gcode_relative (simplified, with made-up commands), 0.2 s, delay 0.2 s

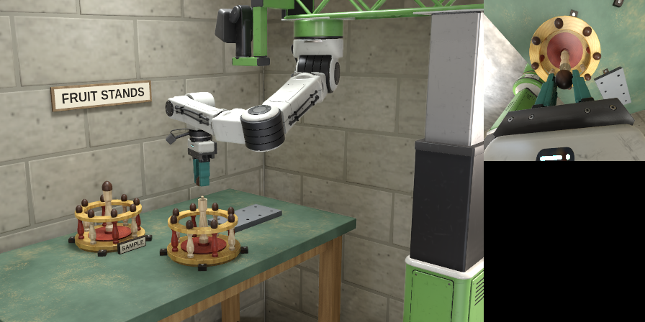R 560 258 231, 0 0 -100, 93 -36 0, 32. Base. Camera -599 1311 625, 67 -71 -21, -73 -68 -1

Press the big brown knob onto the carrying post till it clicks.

G91 G1 X-0.3 Y-0.6 Z-14.4 A0.0 B0.0 C0.0 S0.2
